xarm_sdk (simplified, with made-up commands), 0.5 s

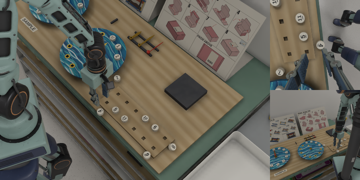R 318 64 98, 0 0 -100, -87 -49 0, 38. Base. Camera 187 -651 1192, 20 53 -83, 94 -35 0
arm.set_servo_cartesian([317.8, 63.7, 98.2, 180.0, 0.3, -60.8])
arm.set_gripper_position(236)
base.move(0.0, 0.0, 0.0)

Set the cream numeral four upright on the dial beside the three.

arm.set_servo_cartesian([308.1, 44.7, 65.2, 179.6, 0.0, -61.3])
base.move(0.1, 0.1, 0.0)
